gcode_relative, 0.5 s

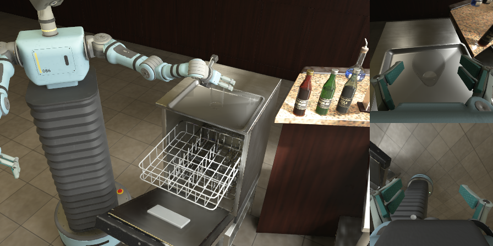R 553 -212 1126, 0 0 -100, 0 -100 0, 120. L 342 677 1263, -50 64 -59, 78 62 1, 117. Camera 1443 190 1911, -77 23 -59, 28 96 1

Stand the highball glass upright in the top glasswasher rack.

T2 G91 G1 X-10.4 Y1.8 Z-27.2 A0.2 B0.4 C2.5 S49.6
